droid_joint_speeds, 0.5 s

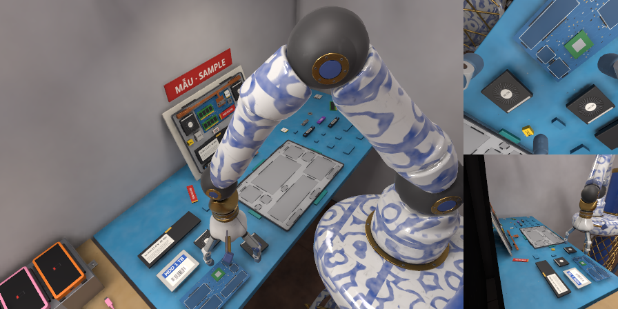R joints -44 31 -10 122 10 27 13, 374 222 85, 1 -1 -100, 97 24 0, 117, tips 0 -66 147, 57 33 146, -58 33 147. Torso joints 578. Base. Camera 40 474 775, 56 -49 -67, -73 -67 -12

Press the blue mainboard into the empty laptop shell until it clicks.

[-0.26, 0.39, -0.09, -0.48, 0.18, 0.11, 0.57, 0.18, 0.000, 0.000, 0.000, 0.000, 0.000, 0.000, 0.000, 0.000, 0.000, 0.000, 0.000, 0.000, 0.000]
